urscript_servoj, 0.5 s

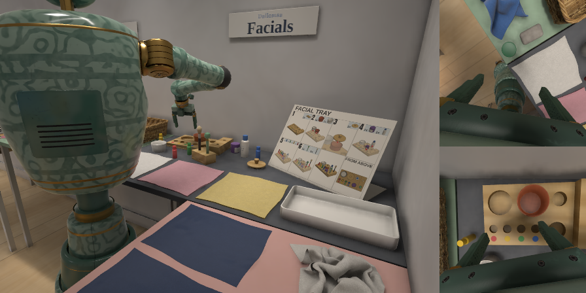R joints 71 60 -82 95 86 -86 95, 515 -391 118, 24 -15 -96, -51 -86 1, 97. L joints 96 25 -94 122 121 -104 130, 344 59 227, 0 0 -100, 0 -100 0, 110. Torso joints 374. Base. Camera -855 -193 448, 91 -26 -31, -27 -96 1
servoj([1.2387, 1.0505, -1.4279, 1.6535, 1.5009, -1.4976, 1.6553]) # right
rq_move(29) # right
servoj([1.6742, 0.4393, -1.6456, 2.1266, 2.1154, -1.8214, 2.2612]) # left
rq_move(0) # left
set_torso([0.374])
set_base([0.000, 0.000, 0.0000])

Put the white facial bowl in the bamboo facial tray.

servoj([1.2340, 0.9741, -1.4906, 1.8626, 1.4107, -1.5142, 1.6945]) # right
rq_move(19) # right
servoj([1.6773, 0.4392, -1.6446, 2.1279, 2.1181, -1.8221, 2.2626]) # left
set_torso([0.373])
